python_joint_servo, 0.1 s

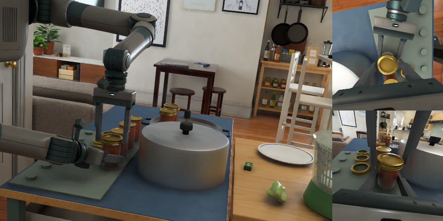R joints 49 22 -75 72 -52 43 -87, 610 98 42, -5 94 -35, 100 5 0, 65. L joints 87 25 -104 96 85 -74 4, 610 91 110, 0 0 -100, -93 -37 0, 82. Torso joints 855. Base. Camera 1390 -833 535, -51 82 -25, 83 55 10
right.servo_j([0.856, 0.381, -1.302, 1.253, -0.900, 0.746, -1.524])
right.gripper.move(0.065)
left.servo_j([1.523, 0.429, -1.824, 1.667, 1.491, -1.300, 0.064])
left.gripper.move(0.082)
torso.move(0.855)
base.move(0.000, 0.000, 0.000)

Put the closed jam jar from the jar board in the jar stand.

right.servo_j([0.854, 0.380, -1.301, 1.251, -0.898, 0.748, -1.526])
right.gripper.move(0.057)
left.servo_j([1.521, 0.428, -1.823, 1.666, 1.491, -1.302, 0.093])
